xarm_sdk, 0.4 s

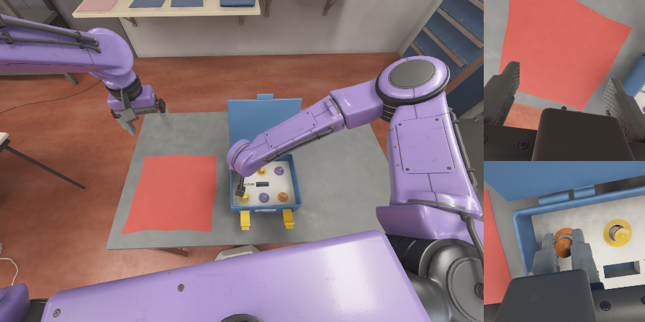R 437 -75 80, 40 -6 -91, -14 -99 0, 18. L 514 184 254, 0 0 -100, 0 -100 0, 94. Base. Head -10 60. Camera 116 -12 678, 49 -9 -87, -17 -98 0
right.set_servo_cartesian([437.5, -75.2, 80.0, -179.9, -23.8, -8.1])
right.set_gripper_position(163)
left.set_servo_cartesian([513.6, 184.2, 254.4, -180.0, 0.0, 0.0])
left.set_gripper_position(850)
base.move(0.0, 0.0, 0.0)
head.move(-10.0, 60.0)

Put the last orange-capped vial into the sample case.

right.set_servo_cartesian([436.0, -74.7, 73.1, -180.1, -23.8, -8.1])
right.set_gripper_position(109)
left.set_servo_cartesian([513.7, 184.2, 254.4, -180.0, -0.1, 0.0])
base.move(-0.1, 0.0, 0.0)
